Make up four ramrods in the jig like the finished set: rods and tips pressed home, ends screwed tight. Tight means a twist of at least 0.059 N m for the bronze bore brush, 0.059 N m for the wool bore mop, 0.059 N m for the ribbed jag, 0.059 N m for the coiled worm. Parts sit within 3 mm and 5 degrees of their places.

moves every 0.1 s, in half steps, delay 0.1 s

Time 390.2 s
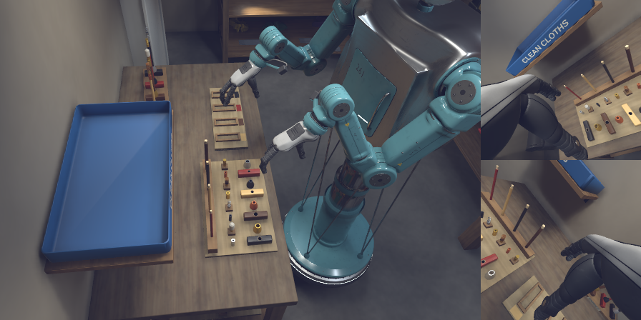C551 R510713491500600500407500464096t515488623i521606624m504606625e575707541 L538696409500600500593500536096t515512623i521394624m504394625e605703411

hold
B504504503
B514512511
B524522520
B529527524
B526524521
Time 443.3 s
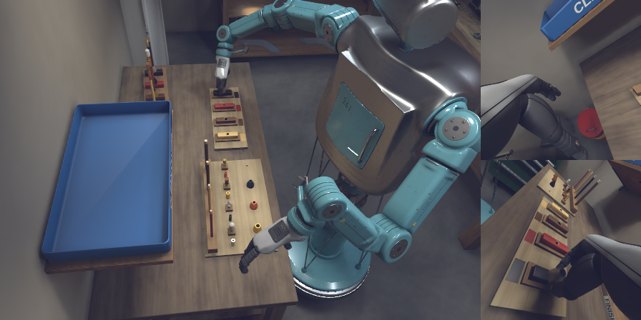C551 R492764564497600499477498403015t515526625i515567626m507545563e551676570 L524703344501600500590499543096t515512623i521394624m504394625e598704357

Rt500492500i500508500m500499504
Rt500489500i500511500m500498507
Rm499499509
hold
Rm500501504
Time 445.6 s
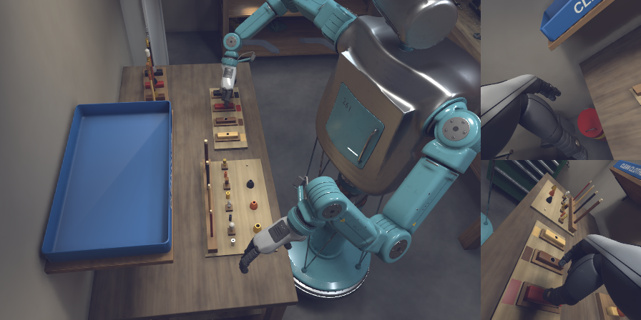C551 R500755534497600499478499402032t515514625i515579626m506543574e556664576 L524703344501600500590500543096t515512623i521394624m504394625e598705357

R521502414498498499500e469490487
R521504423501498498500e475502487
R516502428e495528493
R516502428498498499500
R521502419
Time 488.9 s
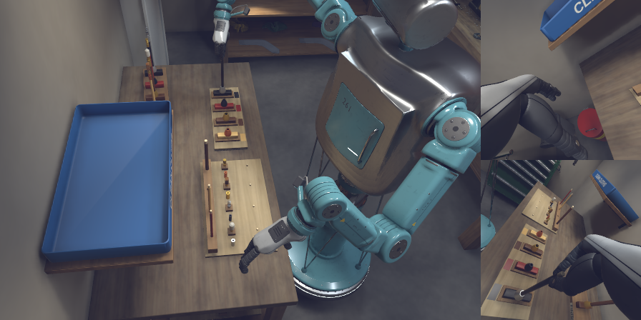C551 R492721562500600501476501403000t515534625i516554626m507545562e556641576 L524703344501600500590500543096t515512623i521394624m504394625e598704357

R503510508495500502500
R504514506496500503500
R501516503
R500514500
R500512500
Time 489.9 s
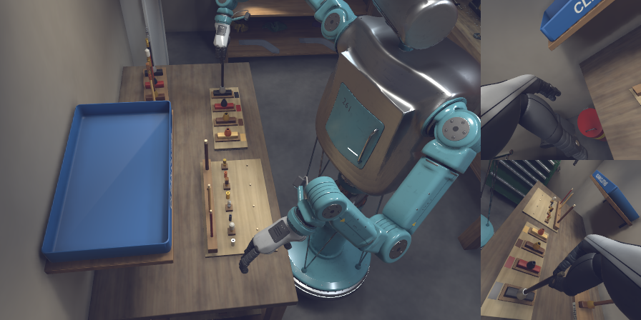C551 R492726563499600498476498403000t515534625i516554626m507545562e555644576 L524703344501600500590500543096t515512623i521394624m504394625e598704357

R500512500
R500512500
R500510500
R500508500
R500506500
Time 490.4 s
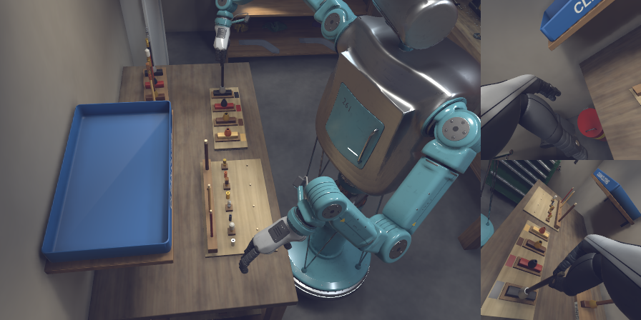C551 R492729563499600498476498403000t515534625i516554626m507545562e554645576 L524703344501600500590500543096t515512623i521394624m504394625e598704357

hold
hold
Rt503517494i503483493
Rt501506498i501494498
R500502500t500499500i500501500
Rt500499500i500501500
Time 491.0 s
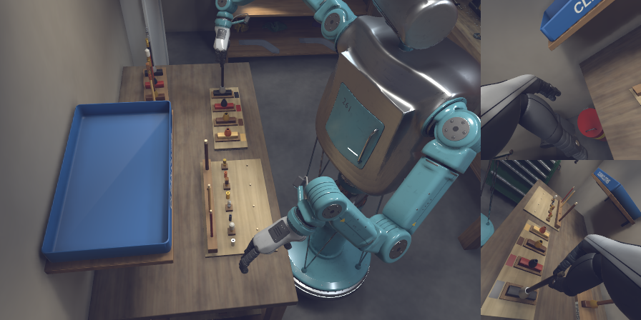C551 R492730563499600498476498403002t515533625i516555626m507545562e554646575 L524703344501600500590500543096t515512623i521394624m504394625e598704357

Rt500498500i500501500
Ri500502500
Rt500495500i499507499m500500502
Rt501490500i499513499
Rt500488499i499515499m500499507
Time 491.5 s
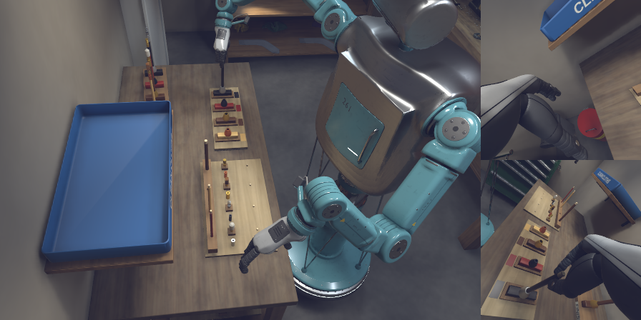C551 R492730563499600498476498403011t515527625i516562625m507545564e554646575 L524703344501600500590500543096t515512623i521394624m504394625e598704357

Rt500493500m500497506
Rt500498500i500505500m500499507
Rt500501500m499500505
hold
Rm500500502
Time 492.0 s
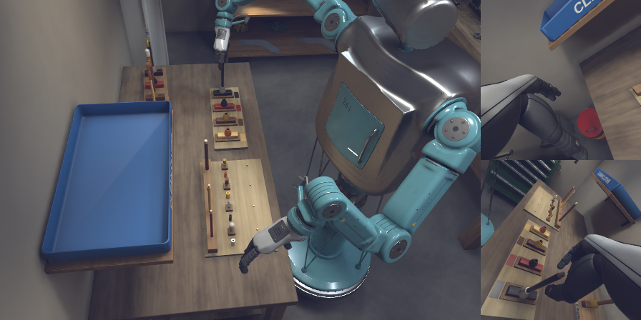C551 R492730563499600498476498403022t515521624i515572625m506543572e554646575 L524703344501600500590500543096t515512623i521394624m504394625e598704357

hold
R500498500
hold
R500496500
R500492500
R500478500
R501464503
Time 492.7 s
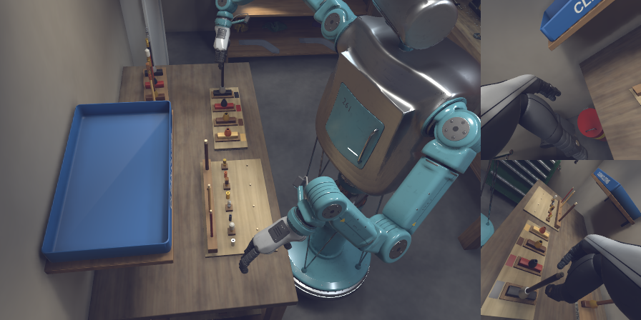C551 R492729563499600498476498403021t515522624i515572625m507543574e554645576 L524703344501600500590500543096t515512623i521394624m504394625e598704357

R504456513
R508458524e519492507
R507472530
R508490529
R504500518
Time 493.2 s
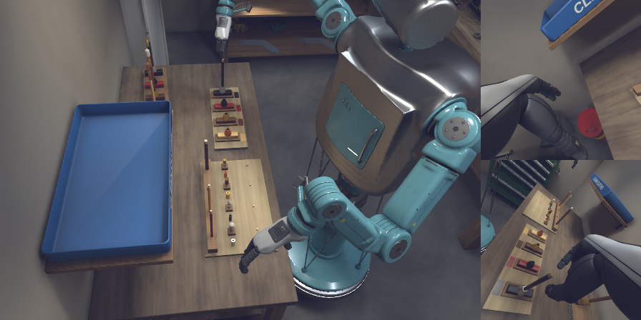C551 R493719567498600498476498403021t515522624i515572625m507543574e558642577 L524703344501600500590500543096t515512623i521394624m504394625e598704357

R502502505
hold
hold
R500506500
R500512500
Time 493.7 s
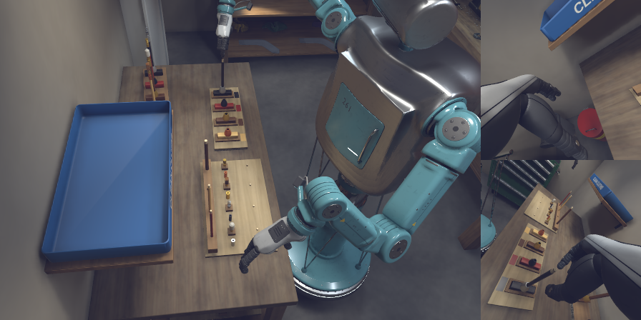C551 R494719569499600498476498403021t515522624i515572625m507543574e558642577 L524703344501600500590500543096t515512623i521394624m504394625e598704357

R500514500
R499512502
R499512502
R500510500
R502514501500500500500
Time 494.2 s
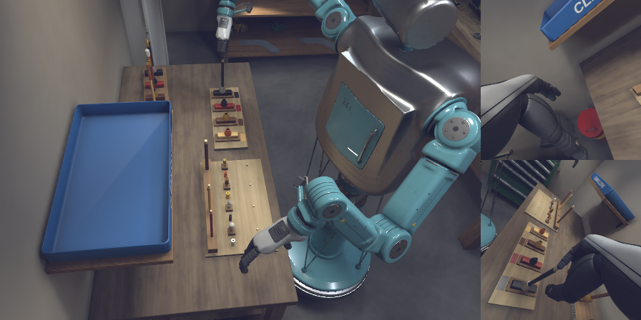C551 R494722570498600498476498403021t515522624i515572625m507543574e557644577 L524703344501600500590500543096t515512623i521394624m504394625e598704357

R501520503
R500522504
R502526505
R502530505
R503532504i500501501
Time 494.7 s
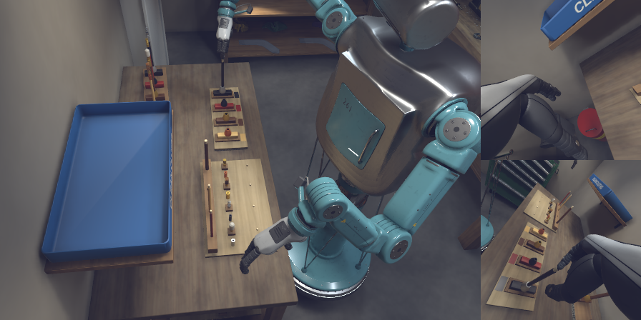C551 R494723570497600496475496403021t515522624i515571624m507543574e557644577 L525703343500600500590500543096t515512623i521394624m504394625e598704357

R502536505i500501502
R501538507
hold
R502538505
hold
hold
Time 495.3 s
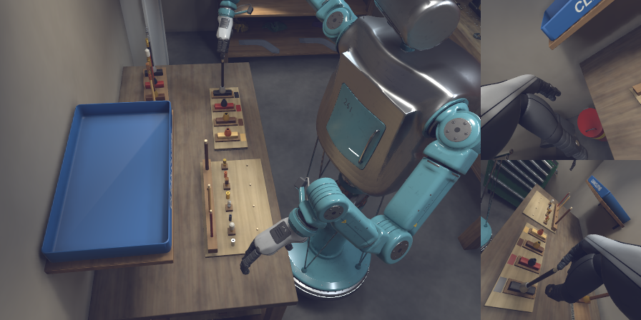C551 R494723570496600494475494403021t515522624i515571625m507543574e556645576 L525703343500600500590500543096t515512623i521394624m504394625e598705357

R501524503
R499512502i500502501
R497502501
R499490497i500501501
R499470488
R500456473i500499500
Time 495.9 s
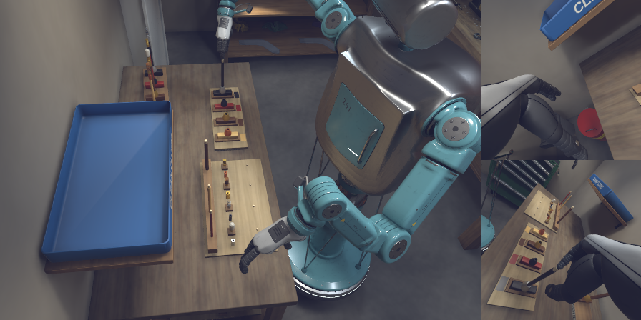C551 R494722569498600497476497403022t515522624i515573626m507543574e557644577 L524703344501600500590499543096t515512623i521394624m504394625e598705357

R499468439500502500500i500498499
R498490410500504500500
R497502395501506498500
R497502391
R497502391500504500500
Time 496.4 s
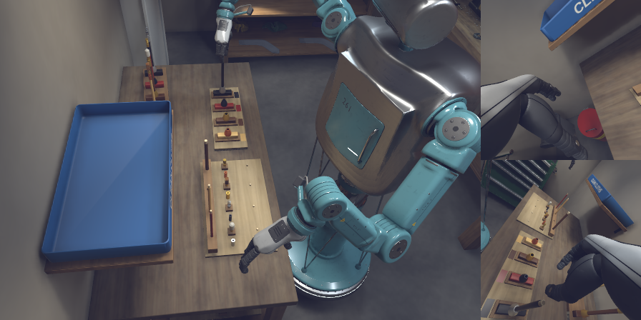C551 R494716552499600499473498404021t515522624i515571626m507543574e561638577 L524703344501600500590500543096t515512623i521394624m504394625e598704357

R498504392499506502500
R498504392
R498504392498504499500
R496504393498504499500
R496502393500506500500
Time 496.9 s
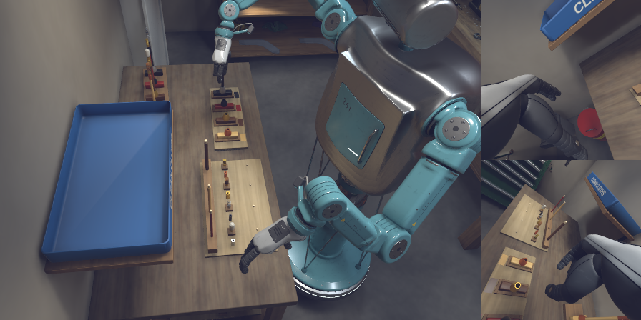C551 R493717523499600499470499405021t515522624i515571626m507543574e556640575 L524703344501600500590500543096t515512623i521394624m504394625e598704357

R498502392
R498504392500504500500
R496504393498506499500
R496504393500506500500
R496504393500506500500
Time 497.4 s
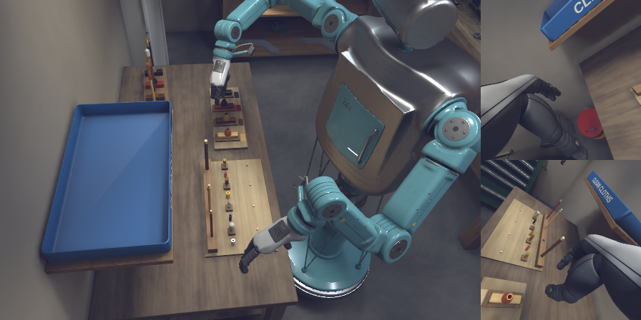C551 R492718493499600499466499406021t515522624i515571626m507543574e544657571 L524703344501600500590500543096t515512623i521394624m504394625e598704357

R496502393500506500500
R498504392500504500500
R498504392500504500500
R497504391500504500500
R497502391499504502500
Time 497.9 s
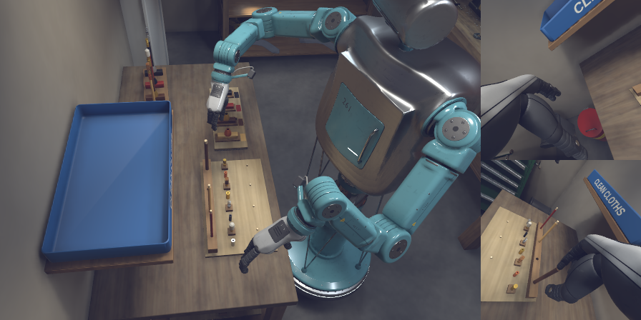C551 R491719464500600499462499408021t515522624i515571626m507543574e530681551 L524703344501600500590500543096t515512623i521394624m504394625e598704357

R498502392499506502500
R498504394
R498504394500504500500
R498504392500504500500
R498504392502504501500
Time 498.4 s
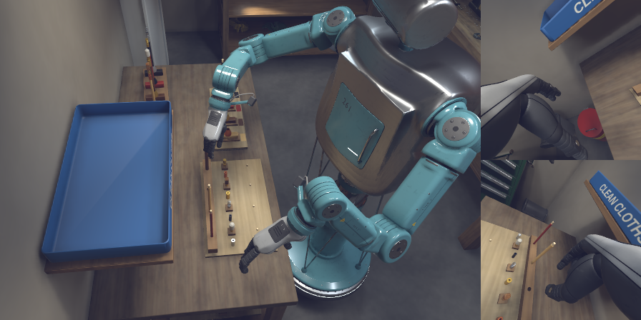C551 R490719432500600500457500410021t515522624i515571626m507543574e519690518 L524703344501600500590500543096t515512623i521394624m504394625e598704357

R498504392499506502500
R498502394499506502500
R498502394500504500500
R498502394500504500500e506476398
R497506400499504502500
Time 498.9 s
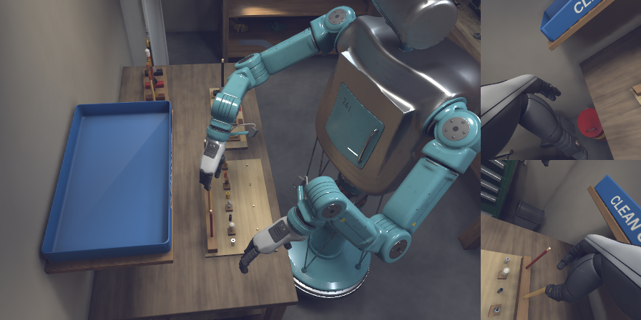C551 R490720406500600501454501411021t515522624i515571626m507543574e518689495 L524703344501600500590500543096t515512623i521394624m504394625e598704357

R497514427
R499522457497502501500
R497518483
hold
hold
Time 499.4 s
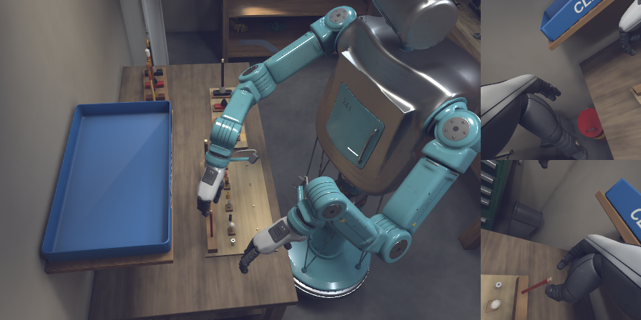C551 R489723389500600500452500413021t515522624i515571626m507543574e522685479 L524703344501600500590500543096t515512623i521394624m504394625e598704357

R500500500500500500500
hold
R500504500t500502500i500496500
R500518500t500504500i500494500
R500534500t500504500i500494500
R498538499t500504500i500494500
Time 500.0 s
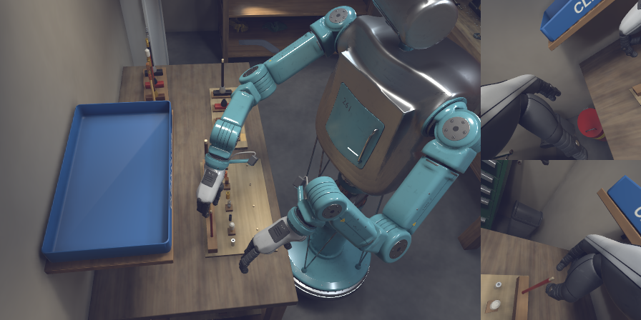C551 R489726389500600500452500413016t515524624i515567626m507543574e522686479 L524703344501600500590500543096t515512623i521394624m504394625e598704357

R498534499t500504500i500494500
R500524500t500504500i501494500
R500512500t500504500i501493500
R500504500t500504500i501493500
Rt500504500i501493500
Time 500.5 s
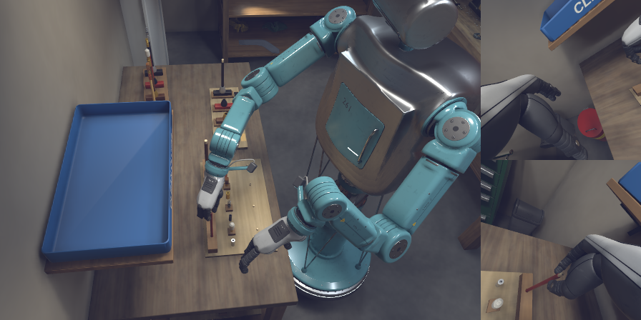C551 R489733389500600500452500412006t515530624i516558626m507543574e524689479 L524703344501600500590500543096t515512623i521394624m504394625e598704357

Rt500504500i501493499
Rt499504500
Rt499500500i500498499
Rt501505498i501494498
Rt502511497i502488496m500500497
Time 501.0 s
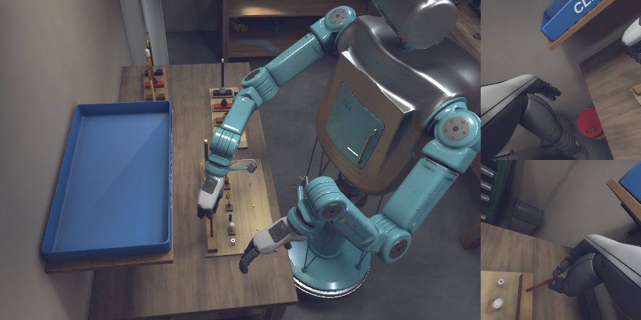C551 R489733389500600500452500412000t515532625i517552626m507543574e524689479 L524703344501600500590500543096t515512623i521394624m504394625e598704357

Rt502516495i502484494
Rm500500497
Rt502516495i503484494m500500497
R500494500m500500497
R500488500t503517494m500500497
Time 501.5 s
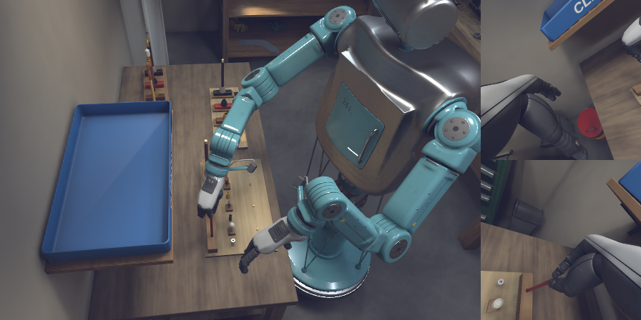C551 R489733389500600500452500412000t515534624i517549625m507543569e524689479 L524703344501600500590500543096t515512623i521394624m504394625e598704357

R500478500m500500497
R500472500m500500497
R500472500m500500497
R500476500t503515495i502489495
R500486500t501510498i501494498m500501498
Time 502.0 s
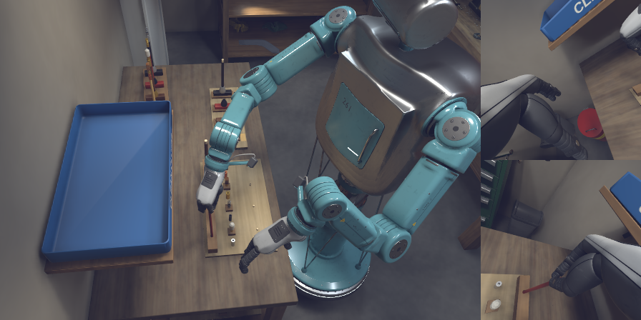C551 R489727389500600500452500413000t515536623i518545623m507543565e523687479 L524703344501600500590500543096t515512623i521394624m504394625e598704357

Rt501510497i501494497
R500500500t502512497i502491496m500501499
Rt502514496i502489495m500501499
Rt502516495i502489495
Rt502517494i500489495
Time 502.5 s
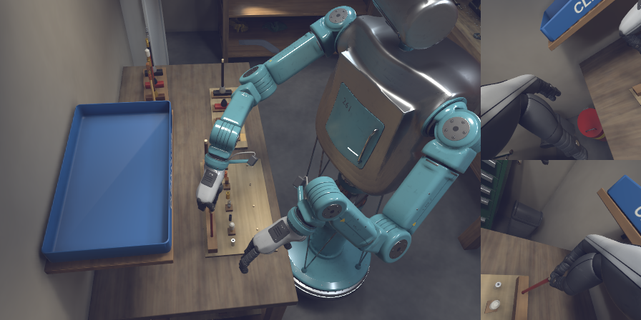C551 R489725389500600500452500413000t514537624i521544623m507545563e522686479 L524703344501600500590500543096t515512623i521394624m504394625e598704357

Rt503517494
Rt503512496i501494497m500501499
R501498498t503507497i501500499m500500501
R503496499t502494500i499513502m500499505
R504496497t501483501i497524502m500497509
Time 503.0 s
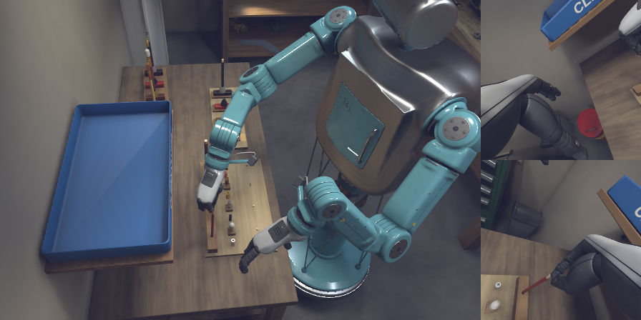C551 R489725389500600500452500412000t514539623i519548624m507545563e522686479 L524703344501600500590500543096t515512623i521394624m504394625e598704357

R504496497t500482501i497524501m500498508
R502496496i498516500m500500507
R501496498t500495500i499506499
R503496499
R503496499t501500500
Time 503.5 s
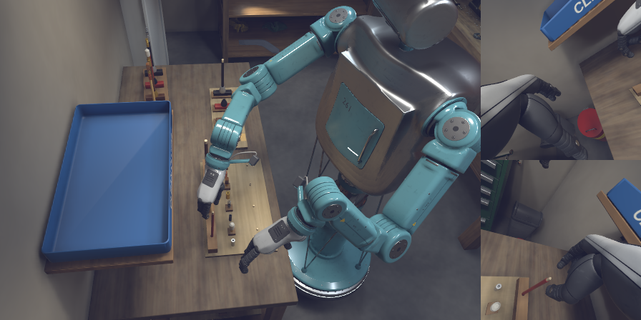C551 R490724388500600500452500412023t514521624i516573625m507544574e522686478 L524703344501600500590500543096t515512623i521394624m504394625e598704357

Ri500499500
Rt501501500
Ri499499500
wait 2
R500518500t500504500i500496500
R502536501
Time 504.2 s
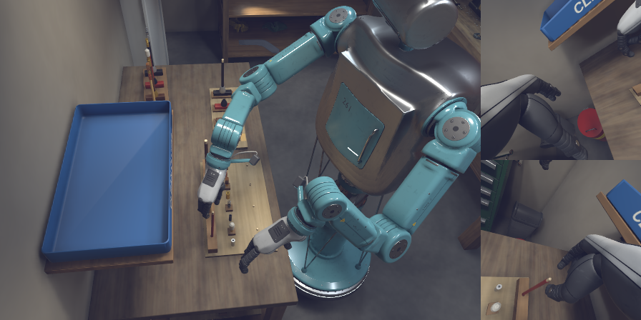C551 R490724388500600500452500413021t515522624i515572625m507544574e522686478 L524703344501600500590500543096t515512623i521394624m504394625e598704357

R502542501t500504500i500495500
R501534498t500504500i500495500
R500524500i500495500
R500512500t500503500i500495500
R500506500t500503500i501495500
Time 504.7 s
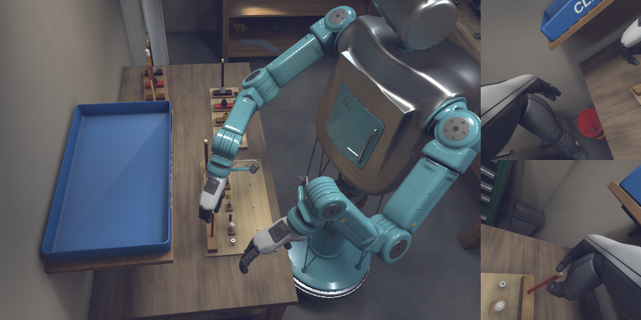C551 R490732388500600500452500412012t515527624i515565625m507544574e524689478 L524703344501600500590500543096t515512623i521394624m504394625e598704357

R500502500t500504500i501495500
Rt500504500i501495500
Rt500504500i500495500
Rt500504500i500495500
Rt499504500i500495500
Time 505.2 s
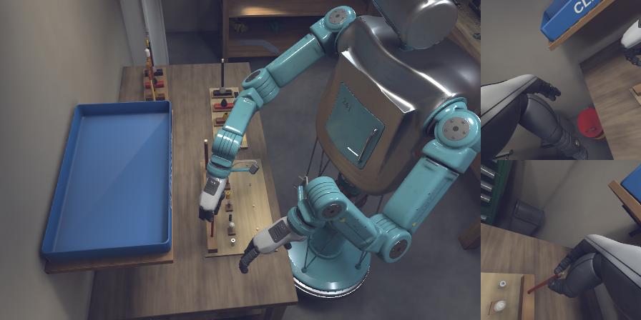C551 R490733388500600500452500412003t516533624i516557626m507544574e524689478 L524703344501600500590500543096t515512623i521394624m504394625e598704357

Rt500504500i501495500
Rt500501500
Rt501504499i501495498
Rt501509497i501491496m500500497
Rt501512496i502489495
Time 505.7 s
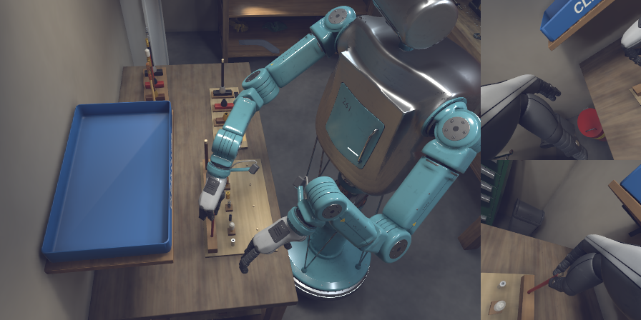C551 R490733388500600500452500412000t515535624i516553625m507544573e524689478 L524703344501600500590500543096t515512623i521394624m504394625e598704357

Ri502490496m500500497
Rt501512496i502489496m500500497
Rt501510497i501491497m500500497
Rt501505499i500495499m500500497
R500494500t502504499m500500497
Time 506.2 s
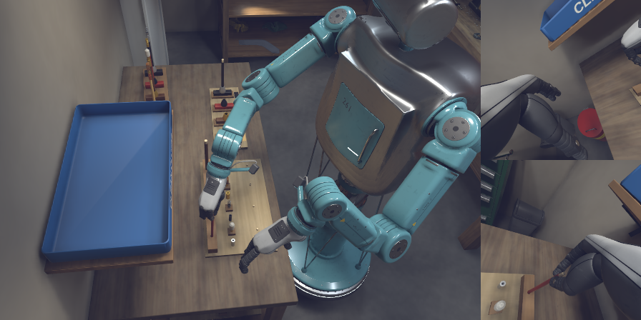C551 R490733388500600500452500413000t515536624i517554626m507544569e524689478 L524703344501600500590500543096t515512623i521394624m504394625e598704357

R500488500m500500497
R500482500
R500476500
R500474500
R500478500
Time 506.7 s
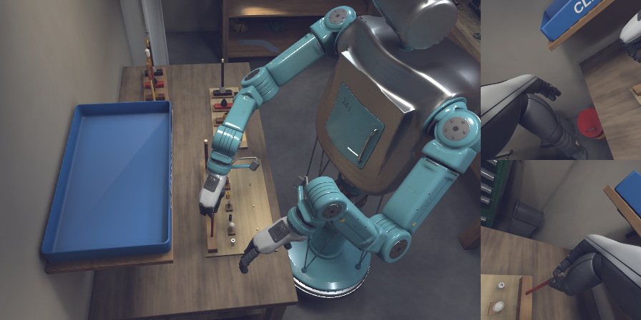C551 R490728388500600500452500413000t515535624i516553626m507544565e524688478 L524703344501600500590500543096t515512623i521394624m504394625e598704357

R501488498
hold
hold
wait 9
R511478510e488492514
R521456524500498500500
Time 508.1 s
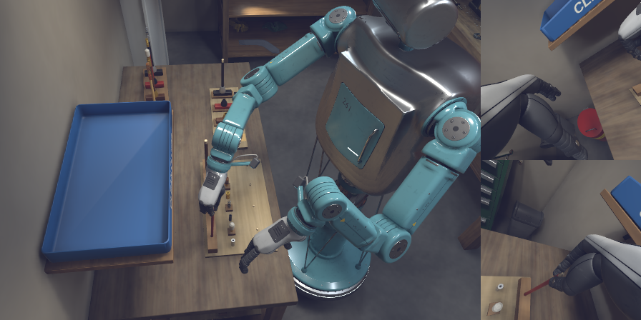C551 R490726388500600500452500412000t515535624i516553626m507544565e523687478 L524703344501600500590500543096t515512623i521394624m504394625e598704357

R534448548500496500500t502506498
R542454573501494498500t502508498i501493498
R527472594501494498500t502509498i501492497m500501499
R505488606499494497500t502509497i502491496m500501498
R494498611499494497500t502510497i502490496
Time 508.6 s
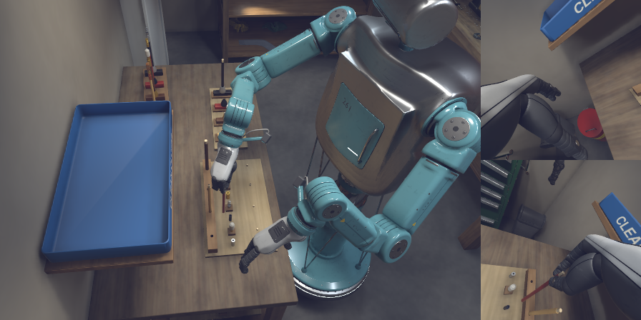C551 R498715406500600500455500411000t516536624i516553626m507544565e518689499 L524703344501600500590500543096t515512623i521394624m504394625e598704357

R491500612501494498500t502512496i502489495
R490500614501494498500m500500499
R490500614501494498500
R489500611501494498500i502489496
R489500611501494498500
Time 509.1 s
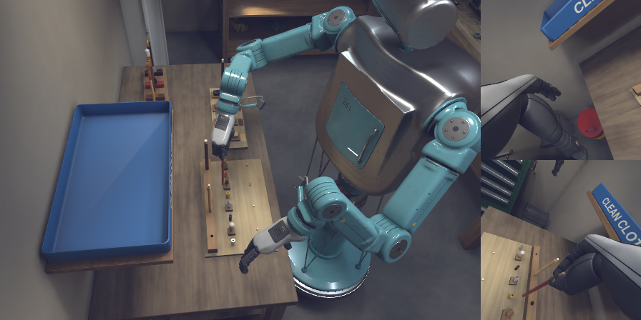C551 R496715433501600499460499409000t516536624i516553625m507545563e520689523 L524703344501600500590500543096t515512623i521394624m504394625e598704357

R491500612501494498500
R491500612501494498500
R494500611501494498500t501510497i501490496
R495500612499494497500t501506498i501493498
R498500611t501504499i501495499m500500501
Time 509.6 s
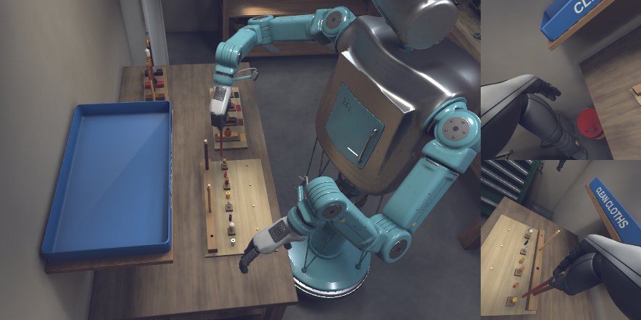C551 R494715463501600499465500406000t516536624i517553625m507545563e529681550 L524703344501600500590500543096t515512623i521394624m504394625e598704357

R501502610501494498500m500500502
R502502611501494498500
R502502611500494500500
R502502611500494500500
R502500611501494498500e543394522
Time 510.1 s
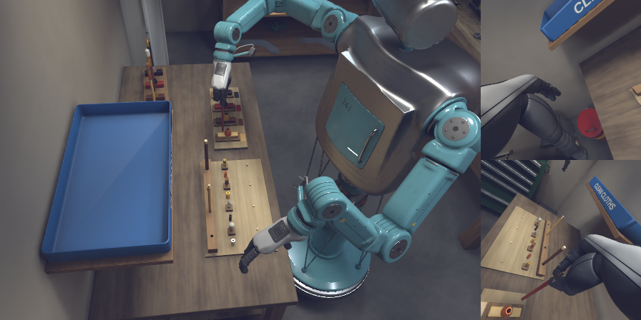C551 R495715495502600499470499404000t516536624i517554626m507545565e547651572 L524703344501600500590500543096t515512623i521394624m504394625e598704357

R502500611501494498500e542422514
R502500611498494499500
R503500609498494499500
R504504603i500495498m500499501
R500504580501496498500t501506498
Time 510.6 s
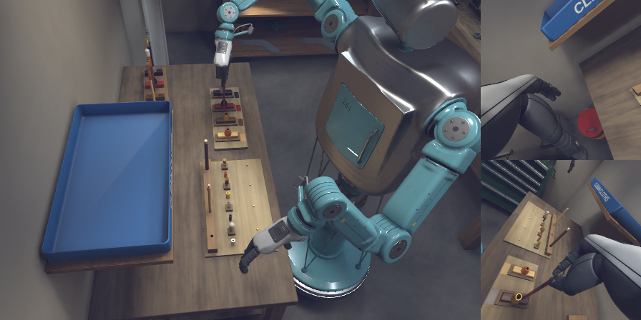C551 R495715522503600498474499403000t516535624i517554626m507545565e555638575 L524703344501600500590500543096t515512623i521394624m504394625e598705357

R500506554t501505499
R500504527
R500502509
hold
hold
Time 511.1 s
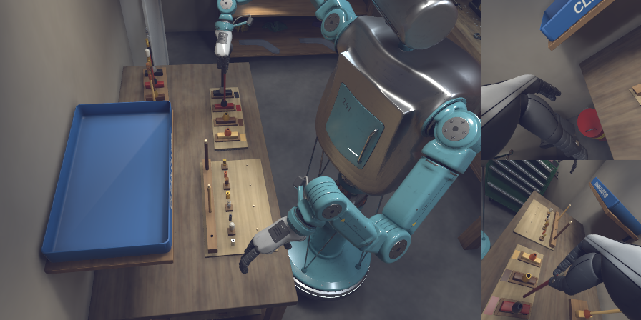C551 R495716535503600498476499403000t516535625i516554626m507544566e558637576 L524703344501600500590500543096t515512623i521394624m504394625e598705357

R500500504
R500500509
R497500514
R498502517
R498506517
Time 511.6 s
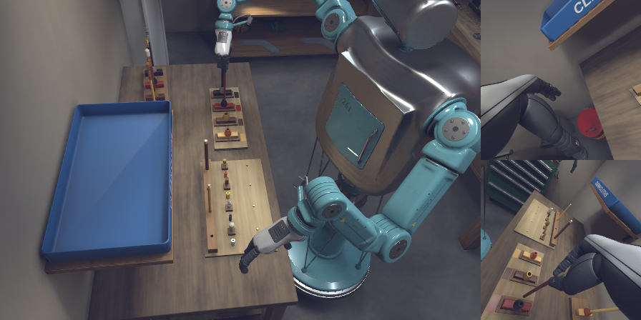C551 R495716537503600498476499403000t516535625i516554626m507544566e558637576 L524703344501600500590500543096t515512623i521394624m504394625e598705357

R497506514
R497506510
R499506506
R501504503
hold
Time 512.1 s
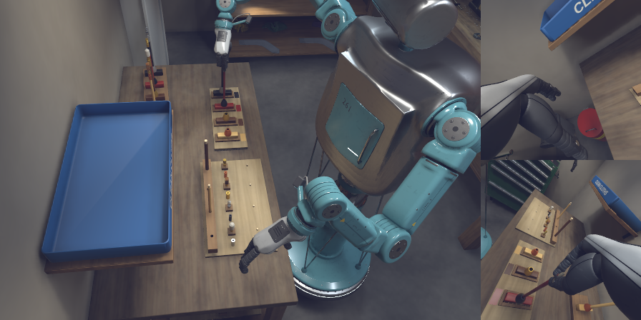C551 R495718540504600498476499403000t516535625i516554626m507544566e557638576 L524703344501600500590500543096t515512623i521394624m504394625e598705357

hold
hold
R498502499
hold
R498502499
R498504499
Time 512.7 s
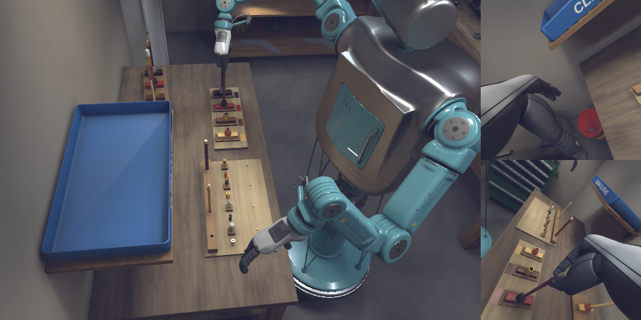C551 R495718540504600498476499403000t516535625i516554626m507544566e557638576 L524703344501600500590500543096t515512623i521394624m504394625e598705357

R500506500
R500506500
R500506500
R500508500
hold
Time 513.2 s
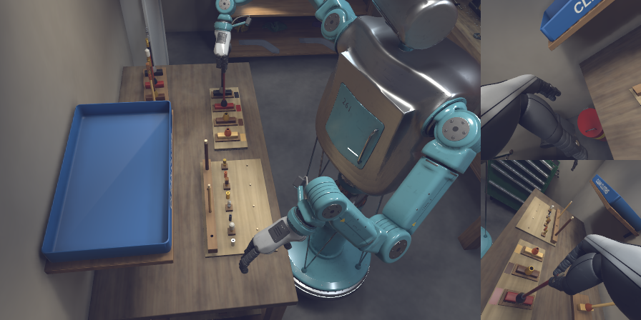C551 R494720540504600498476499403000t516535625i516554626m507544566e557639576 L524703344501600500590500543096t515512623i521394624m504394625e598705357

hold
hold
R502506505497500501500
R502512510495500502500
R501516507495500502500
